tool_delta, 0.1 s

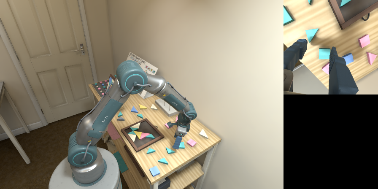R 208 774 691, -9 98 18, 26 -16 95, 66. Base. Camera 840, -1 55 84, 100 1 0

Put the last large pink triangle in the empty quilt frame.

R502567516498496501500 B500500500
